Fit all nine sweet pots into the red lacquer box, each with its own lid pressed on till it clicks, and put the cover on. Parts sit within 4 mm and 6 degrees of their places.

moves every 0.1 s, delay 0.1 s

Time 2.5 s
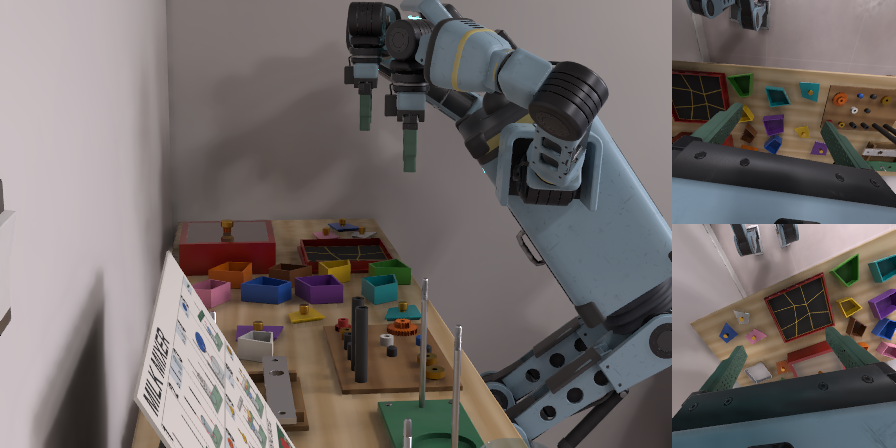C513 R515565779500600499494499400110e536536848 L533573694501600500494500400110e591539648

hold
B501502504
B502507515
B503513530
B505520544
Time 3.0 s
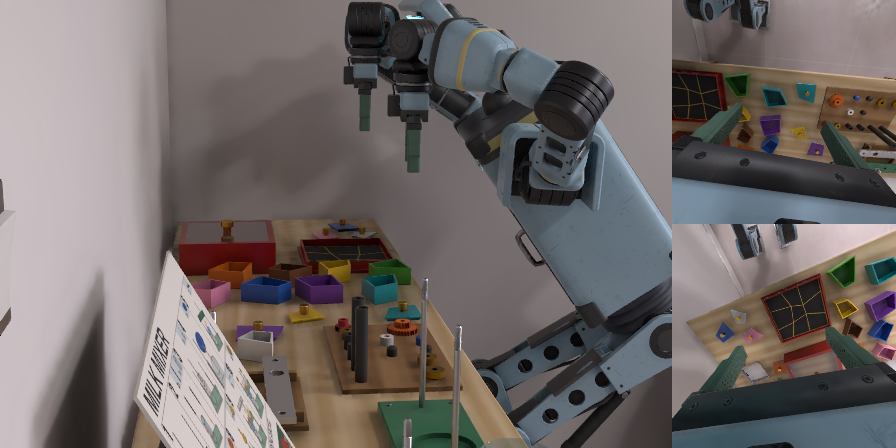C513 R515565769500600499500499400110e532536842 L538572685501600500500500400110e596539643

B506525556
B507530565
B508532571
B508533573
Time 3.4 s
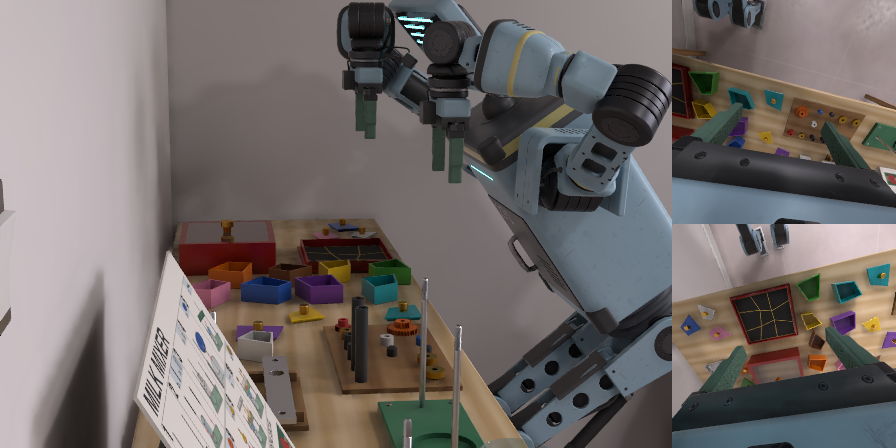C513 R515565739500600499517499401110e519536811 L552573661501600500517500401110e619539628

B507532572
B507531568
B506527560
B505523550
